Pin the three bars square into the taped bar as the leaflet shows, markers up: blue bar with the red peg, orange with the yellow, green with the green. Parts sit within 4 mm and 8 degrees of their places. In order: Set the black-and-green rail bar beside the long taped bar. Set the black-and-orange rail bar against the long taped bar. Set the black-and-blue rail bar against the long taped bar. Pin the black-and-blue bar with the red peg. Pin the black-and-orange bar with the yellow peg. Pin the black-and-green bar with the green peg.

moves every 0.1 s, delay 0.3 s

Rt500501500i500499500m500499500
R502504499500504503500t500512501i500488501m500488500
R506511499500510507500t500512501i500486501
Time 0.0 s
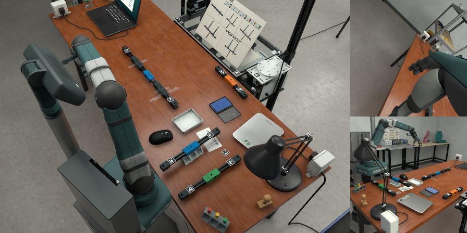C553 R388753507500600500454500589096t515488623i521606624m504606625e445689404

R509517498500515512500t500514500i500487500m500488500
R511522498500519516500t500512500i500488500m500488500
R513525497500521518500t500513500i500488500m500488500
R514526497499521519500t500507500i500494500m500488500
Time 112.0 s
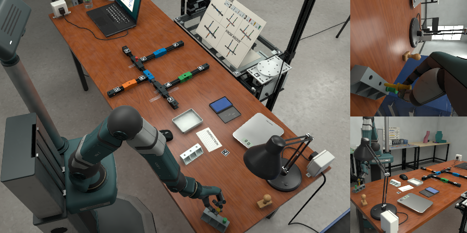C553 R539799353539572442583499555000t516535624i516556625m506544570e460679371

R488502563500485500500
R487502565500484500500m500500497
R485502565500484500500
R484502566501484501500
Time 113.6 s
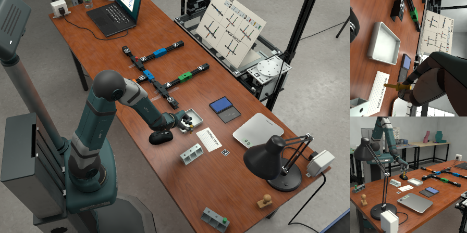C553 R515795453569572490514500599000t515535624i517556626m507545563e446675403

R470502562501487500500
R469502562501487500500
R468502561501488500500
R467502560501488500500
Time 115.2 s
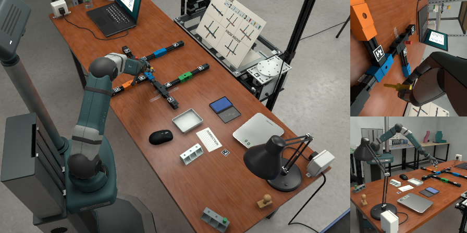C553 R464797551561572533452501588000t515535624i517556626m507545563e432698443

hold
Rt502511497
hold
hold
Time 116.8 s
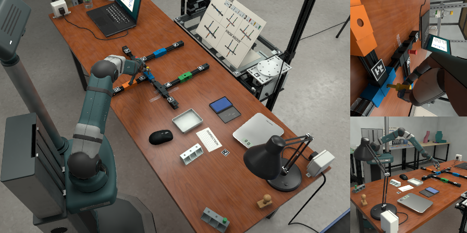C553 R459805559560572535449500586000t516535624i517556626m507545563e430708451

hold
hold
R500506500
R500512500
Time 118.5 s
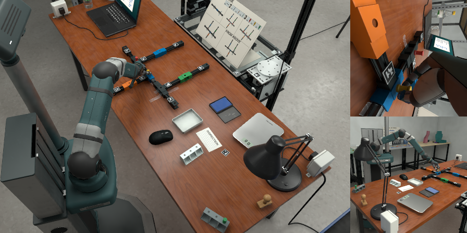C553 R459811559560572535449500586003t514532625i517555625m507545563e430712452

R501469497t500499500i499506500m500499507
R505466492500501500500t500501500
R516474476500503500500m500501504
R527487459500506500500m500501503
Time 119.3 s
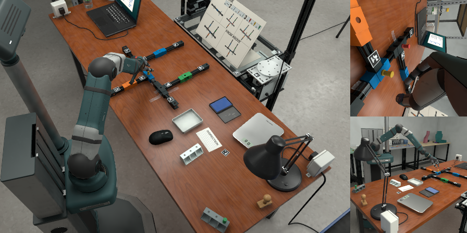C553 R464796549561572533453500588014t515526624i515567625m507544571e431698443

R535501443499510500500
R534501442500510500500
R533501441500510500500
R533501441499511500500
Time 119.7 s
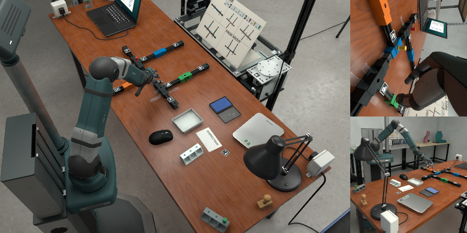C553 R478796526565572525464500593014t515526624i515567625m506544573e436689433

R533501441499511500500
R532502440499512500500
R532501440500513500500
R532501440500513500500
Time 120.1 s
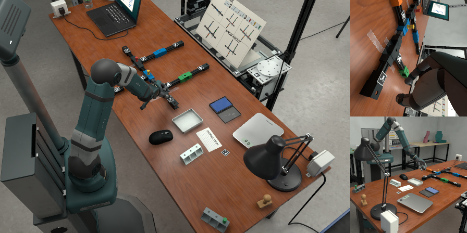C553 R489796504567572517476499597014t515526624i515567625m506544574e440683423

R531501439499513499500
R530501438499514499500
R529501438500514500500
R528501437499515500500
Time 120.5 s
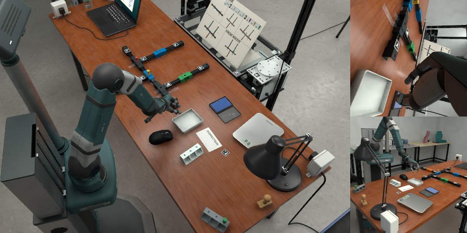C553 R502797476569572504496499600014t515526624i515567625m506544574e444679413

R528501438499515500500
R527501437500516500500
R527501436500516499500
R526501436499516499500
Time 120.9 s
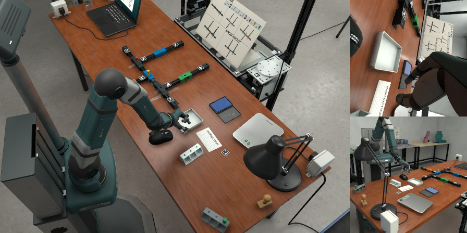C553 R513797450568572489516500599014t515526624i515567625m506544574e447676404

R525501436499516500500
R525501435499517500500
R524500435499517500500
R523501434499516500500
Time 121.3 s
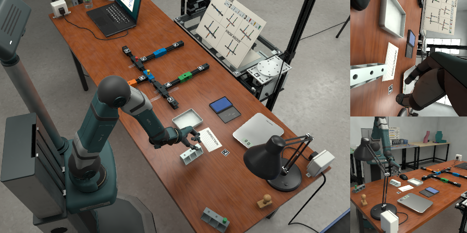C553 R523798425564572475537499593014t515526624i515567625m506544574e451676396

R522501434499516499500
R521501434499516499500
R521501433500516500500
R520501433500515500500
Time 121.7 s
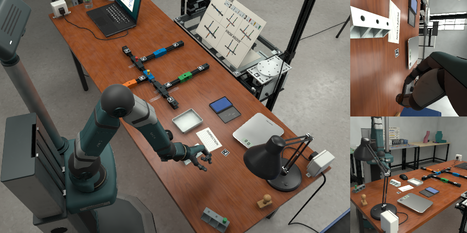C553 R532798398556572460558500581014t515526624i515567625m506544574e454676387

R520501434499515500500
R519500436499514500500
R515500445499511500500
R510500458499508499500
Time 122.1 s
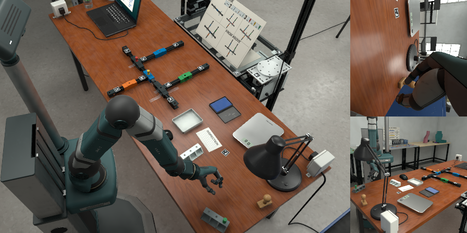C553 R540799371546572449575500566014t515526624i515567625m506544574e459678378

R505500476
R502500490500502500500
hold
hold
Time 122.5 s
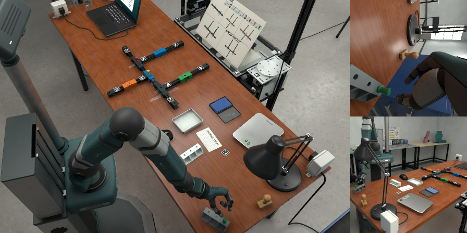C553 R546799349537572441584500554014t515526624i515567625m506544574e462680370

hold
hold
R501500500
hold
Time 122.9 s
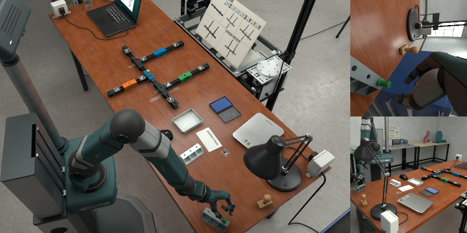C553 R546799347536572441585500552014t515526624i515567625m506544574e462681369

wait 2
R500512500
R500524500
R500527500
R500522500t500504500i500496500
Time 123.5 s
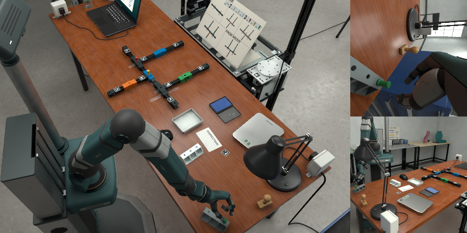C553 R546799347536572441585500552014t515526624i515567625m506544574e462681369

R500515501
R500508501t500504500i500496500
R500503500t500504500i500496500
Ri500496500
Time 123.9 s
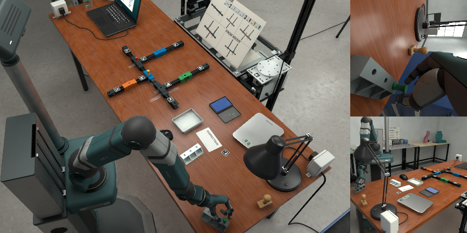C553 R546809347536572441585500552011t515528624i515565625m506544574e470687367

R500500500t500504500i500496500
Rt500504500i501496500
Rt500504500i501496500
Rt500500499i500499500
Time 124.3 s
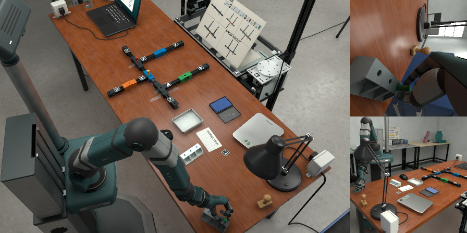C553 R546811347536572441585500552004t515533624i515561625m506544574e472688367

Rt500504498i500495498m500499499
Rt501509497i501491496m501500497
Rt501511497i502490496
R500498500m500500497
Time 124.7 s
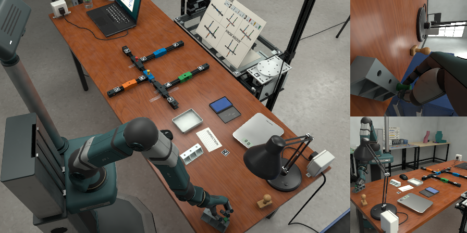C553 R546811347536572441585500552002t515534624i516559626m506544574e471688367

R500490500m500500497
R500480500m500500497
R500473500m500500497
R499471503500499500500
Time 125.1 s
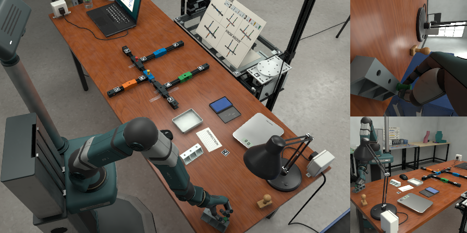C553 R546810347536572441585500552000t515536624i516557625m506544571e471688367

R496471516500497500500m500500497
R492473531500494500500
R488484546500490500500m500500497
R484495557500487500500
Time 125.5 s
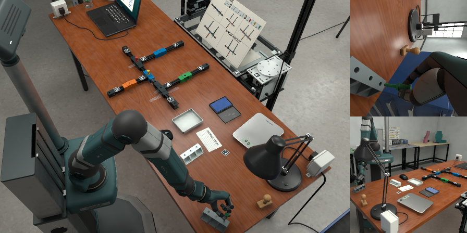C553 R546799348537572441585500553000t515536624i516557625m506544568e464682369

R483501563500486500500m500500497
R482502564500485500500
R482502565500485500500
R481503565501484500500
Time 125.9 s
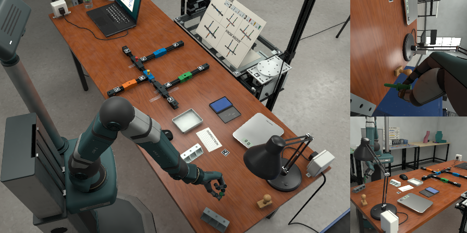C553 R542793365544572446577500564000t515536624i516557625m507544565e455676376

R480503565501484500500
R479502565501484501500
R478501566501484501500
R478502565501484500500
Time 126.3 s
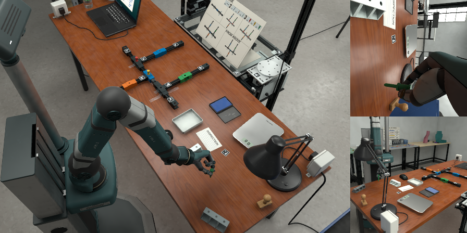C553 R534794395556571458559500580000t515536624i516557625m507544563e452674384

R477502565500483500500
R476502565500484500500
R475502565501484500500
R475502564501484500500
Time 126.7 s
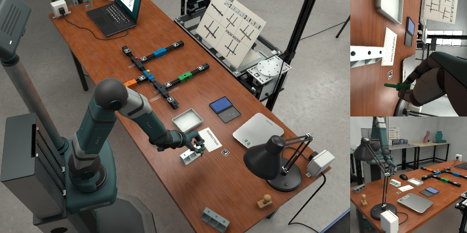C553 R525794422564572472539500592000t515536624i516557625m507544563e449674392

R474502564501485500500
R473502564501485501500
R472502563500485501500
R471502563500486500500t502510497m500501500
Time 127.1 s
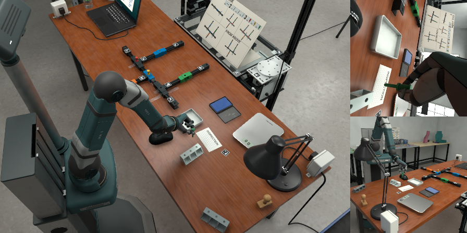C553 R517795445568571486520500598000t515536624i516557625m507544563e447675401

R470502563501487500500
R470502563501487500500
R469502562501487500500
R468502561501488500500
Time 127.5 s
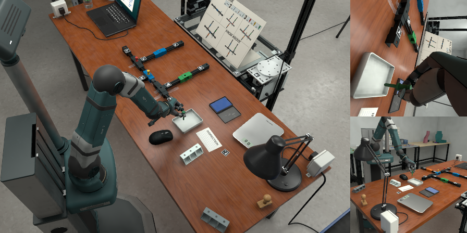C553 R506796474570572502497501600000t516536624i516557625m507545563e444678411

R468502560501489501500
R467502561500489501500
R466502560500489500500
R467502557501490500500
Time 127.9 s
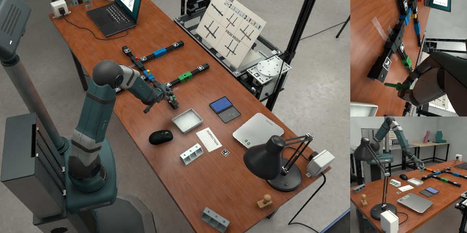C553 R495796497569572513482500598000t516536624i516557625m507545563e441682421

R472501547501492500500
R478501536501494500500
R486500520
hold
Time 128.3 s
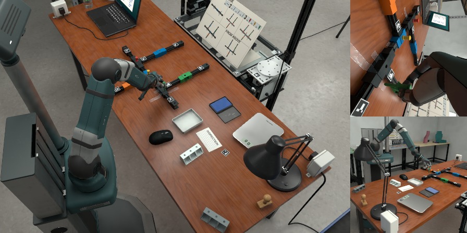C553 R481797524565572523466500594000t516536624i516557625m507545563e438689432

hold
hold
hold
hold
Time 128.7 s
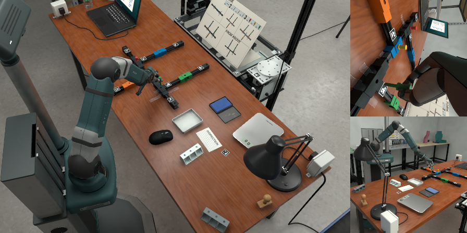C553 R477797531564572526462500593000t516536624i516557625m507545563e436692436

R501509502
R501516503
R501516502
R500509500
R501505500
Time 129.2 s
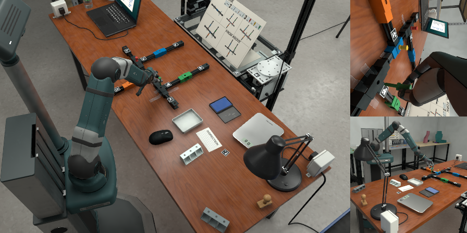C553 R477800532564572526462500593000t516536624i516557625m507545563e436693437

R501503501
R501504501
R500505500
R500504500
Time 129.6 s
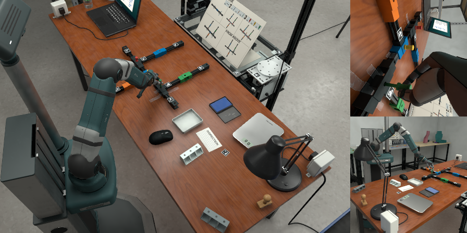C553 R478804532564572526462500593000t516536624i516557625m507545563e437696439

hold
hold
R499506499
R498512499
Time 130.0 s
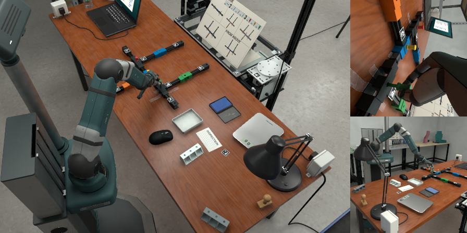C553 R478805532564572526462500593000t516536624i517557625m507545563e437697440

R499514499
R500512499
R500508500
hold
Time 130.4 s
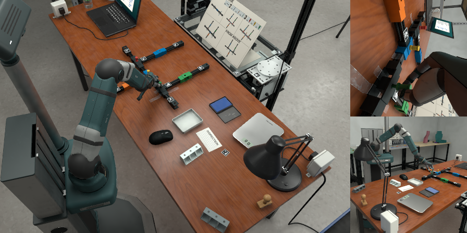C553 R477808532564572526462500593000t516536624i517557625m507545563e438698441

R499501500
hold
Rt502508498i501494498
Rt500503499i500498499
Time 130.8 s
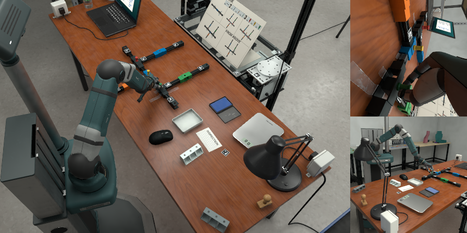C553 R477811532564572527462500593000t516536624i516557625m507545563e438700443

R499500500t500499500i500501500
Rt500497500i500503500
R500498500t501495500i500505500
R500490500t500493500i499507500m500498503
R500479499m500497505
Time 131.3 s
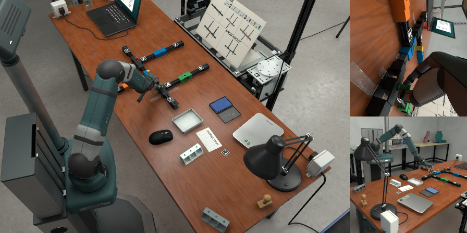C553 R477811532564572527462500593003t515534624i516558625m507545563e438700442

R499467498m500500506
R498460494t500494500i500507500m500500504
R493455482t500490501i500511501
R489455470m500500502
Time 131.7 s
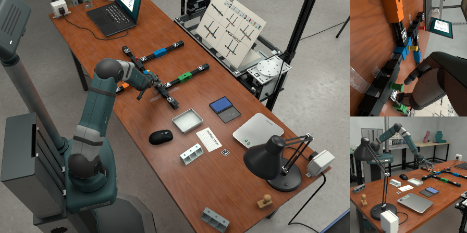C553 R477805532564572527462500593011t515527624i516565625m507543566e437697440

R488461468t500494500m500500505
R491472475499500500500
R495486486
R499495495
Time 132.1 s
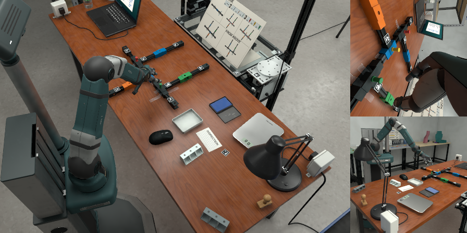C553 R473786523564572527462499592026t515518625i515576626m507543570e433684428

hold
hold
hold
hold
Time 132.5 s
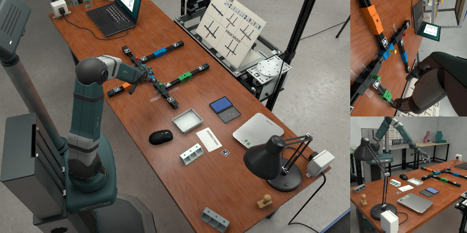C553 R471781518564572527462500592028t515517624i515576626m507543574e430678420

hold
hold
hold
hold
